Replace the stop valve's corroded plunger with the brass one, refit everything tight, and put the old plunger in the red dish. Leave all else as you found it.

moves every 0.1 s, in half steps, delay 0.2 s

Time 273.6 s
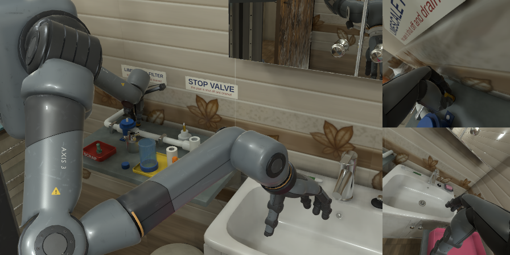C529 R541653427499600500583501557096t517487622i529606623m506607625r482607621e442614373 L439697630500600501544501410005t516465623i525442624m506446624r487460563e379599581

L498484499
Lr500500499
hold
Lm500501500
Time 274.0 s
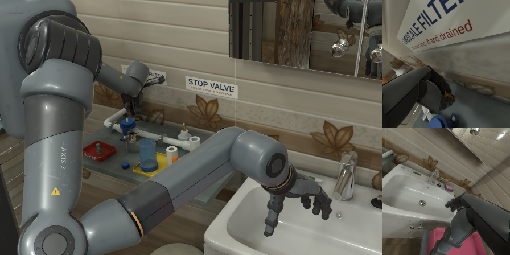C529 R541653427499600500583501557096t517487622i529606623m506607625r482607621e442614373 L439691630500600501544501410005t516465623i524442624m506446624r487459561e377595582

Lr500499499
Lt501495499
hold
hold
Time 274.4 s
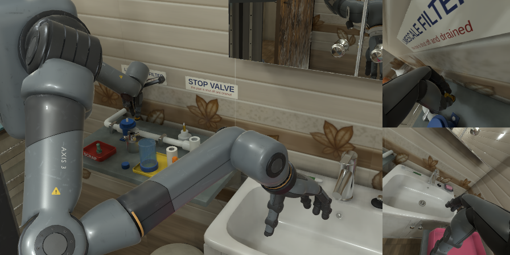C529 R541653427499600500583501557096t517487622i529606623m506607625r482607621e442614373 L439691630500600501544501410004t516465623i524442625m506446624r487458560e377595582

L509490492i500504499r500500499
L518480484i500505499m500501499
L531478471500502500500t502495499e511492506
L544480458m500502499
L555482447499504502500
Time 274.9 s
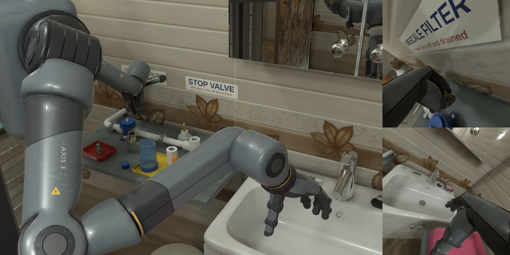C529 R541653427499600500582501557096t517487622i529606623m506607625r482607621e442614373 L441689629500600501544501410004t516464623i524442625m506446624r487458559e377595582

L565486437t501494498m500501500
L571488433500504500500
L572488432e547518492
L572488432500504500500e554516489
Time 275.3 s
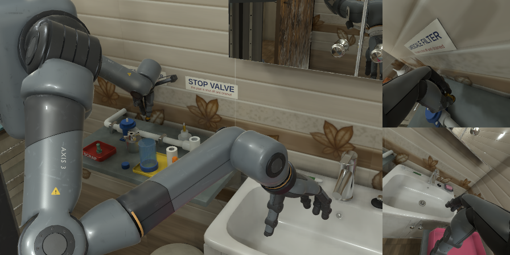C529 R541653427499600500583501556096t517487622i529606623m506607625r482607621e442614373 L455684615499600500542500409003t517464623i524442625m506447623r487458559e385598581

L573486430e555518485
L573488430500504500500e558518482
L572488432e559518478
L571488433500504500500e561516474
